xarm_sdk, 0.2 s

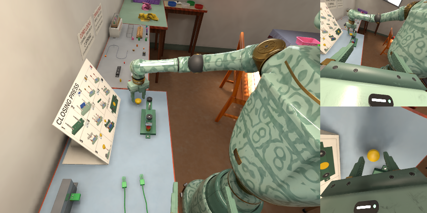R 533 -447 42, 0 1 -100, -87 -50 0, 56. L 358 172 315, -14 -97 -18, -99 12 10, 110. Base. Camera 503 326 738, -10 -71 -70, -99 4 10
right.set_servo_cartesian([533.4, -447.1, 41.5, -179.9, 0.4, -60.2])
right.set_gripper_position(431)
left.set_servo_cartesian([358.4, 171.7, 314.5, 151.6, -78.2, -69.2])
left.set_gripper_position(850)
base.move(0.0, 0.0, 0.0)

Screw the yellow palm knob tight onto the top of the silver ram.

right.set_servo_cartesian([533.7, -447.1, 26.0, -179.7, 0.3, -59.9])
left.set_servo_cartesian([358.3, 171.8, 314.5, 151.3, -78.4, -68.9])
base.move(0.0, -0.1, 0.0)
